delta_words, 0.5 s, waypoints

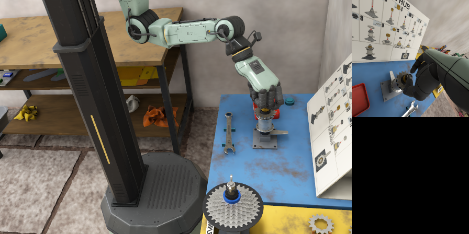R 178 715 898, 1 100 -4, 54 -4 -84, 10, tips 22 35 129, 23 78 130, 8 52 89, -13 49 79. Base. Camera 1679, -9 62 78, 99 14 0

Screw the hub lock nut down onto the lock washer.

R right 2 ccw 32 open 1t500499500i501500500m500500499r500500499 B500500500
